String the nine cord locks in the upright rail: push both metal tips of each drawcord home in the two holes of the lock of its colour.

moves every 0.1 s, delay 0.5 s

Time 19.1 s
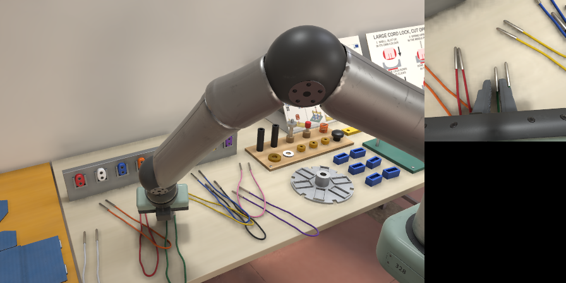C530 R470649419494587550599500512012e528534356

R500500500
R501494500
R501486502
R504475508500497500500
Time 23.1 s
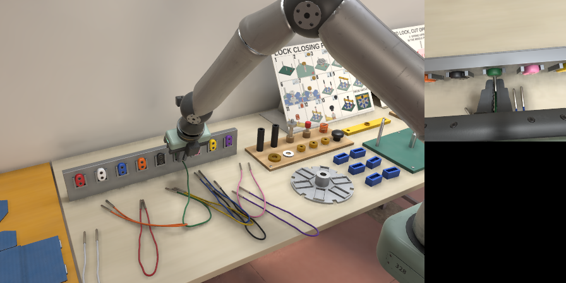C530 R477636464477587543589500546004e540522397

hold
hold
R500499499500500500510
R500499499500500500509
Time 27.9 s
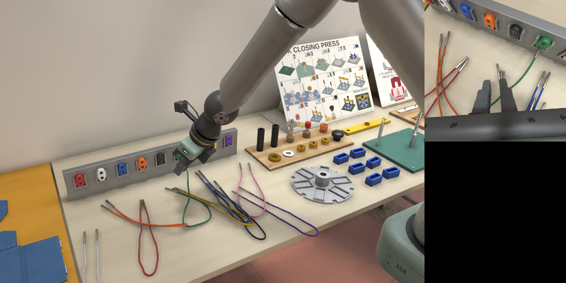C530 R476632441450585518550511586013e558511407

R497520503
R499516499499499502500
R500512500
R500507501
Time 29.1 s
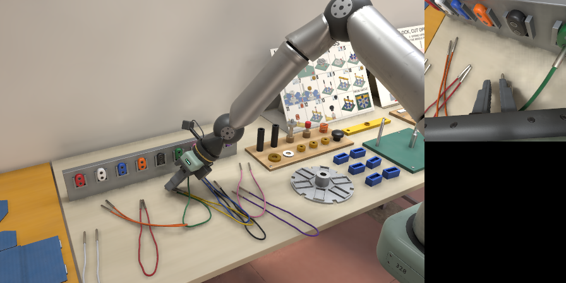C530 R470646444435576501540533585012e567533439

R506505496508501495500e476498458
R507505495504500497500e486500476
R506506497
R502506499
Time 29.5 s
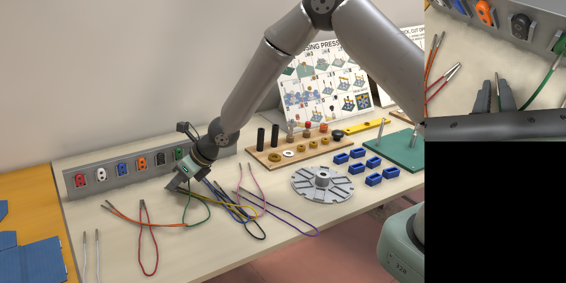C530 R471647445443580519542509590013e549524414

hold
hold
hold
hold
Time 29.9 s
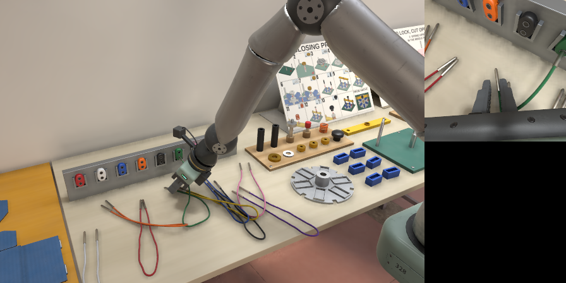C530 R472647444446580526542500591013e542523403

hold
hold
R501502500499501499508
R500499500
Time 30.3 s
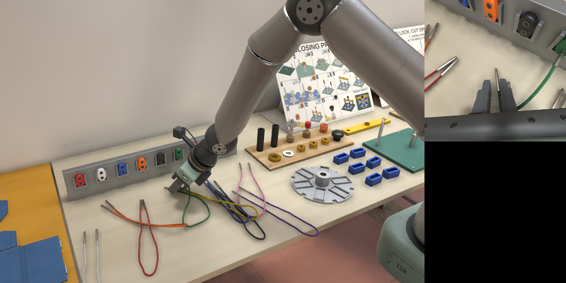C530 R472647444446580526542500591013e542523402

R500498503
R500499504
R501503503
R500507501
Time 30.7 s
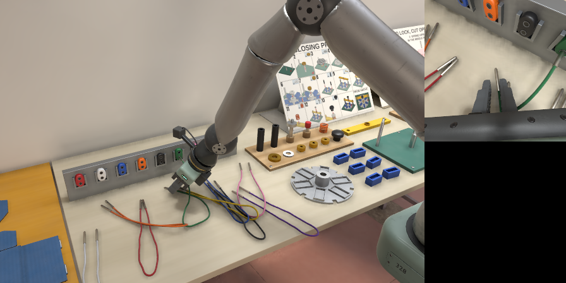C530 R472647444446580526543500590021e542523402

R500506500
hold
hold
hold
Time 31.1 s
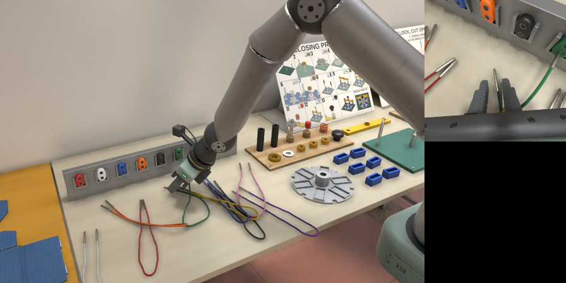C530 R473647445447581526543500590021e543523404

hold
hold
hold
hold
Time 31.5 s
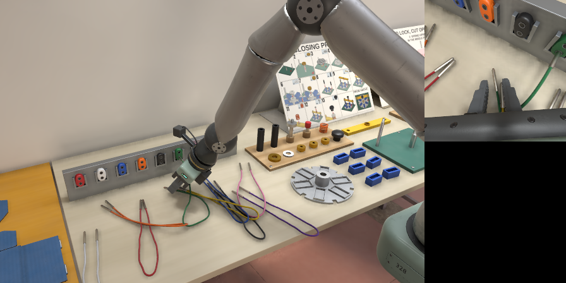C530 R473647445446580526543500590021e542523403

hold
hold
hold
R500500500
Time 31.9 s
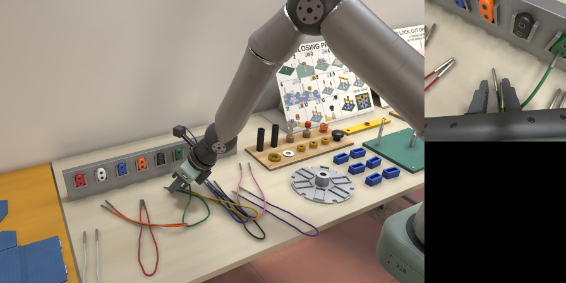C530 R473647445446580526543500590021e542523403

R500495500
R500494500
hold
hold
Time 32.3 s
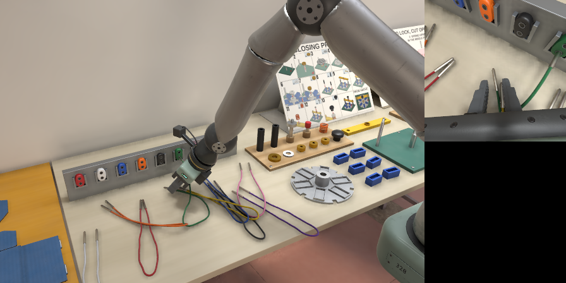C530 R473647446446580526543500590021e542523403

hold
hold
R495501502500496500492
R490501504500493500500
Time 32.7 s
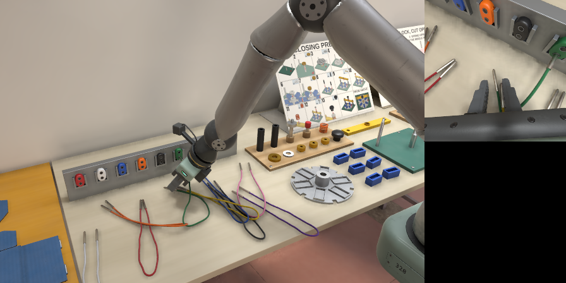C530 R473646445447581526543500590021e544522404

R490501505500493500500
R491502503500494500500
R496506501
R499507500
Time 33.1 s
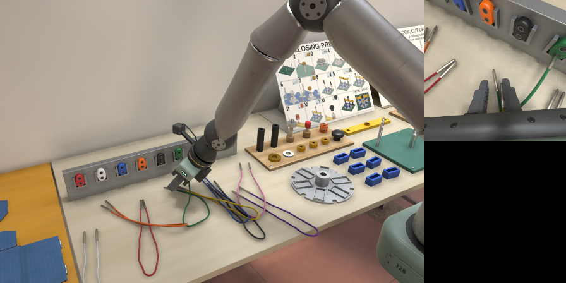C530 R472646446446581524541500591013e544522406

R502504499
R505502499
R507501498
R507500497
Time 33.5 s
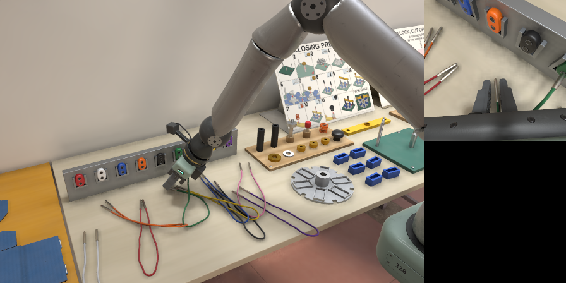C530 R468648447445581520533500594013e546525412

R505501498
R502502499
hold
hold
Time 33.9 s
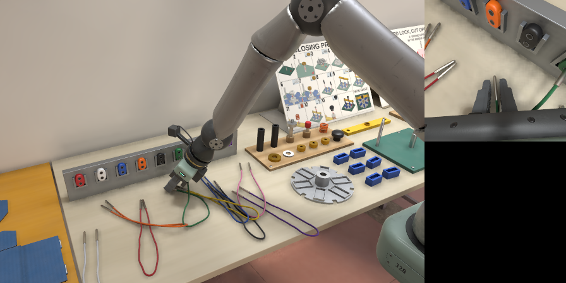C530 R470648447444581520533500594013e546525412

R501502500
hold
hold
hold
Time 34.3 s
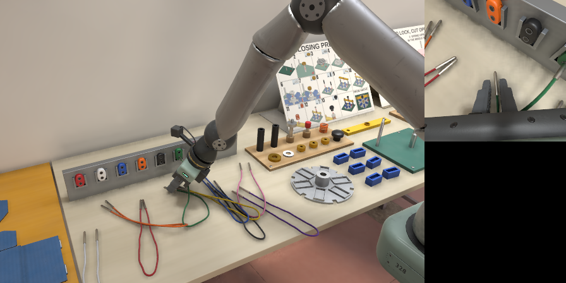C530 R471648446444581520533500594013e546524411

R500502500500500499487
hold
hold
R500501500499500500500
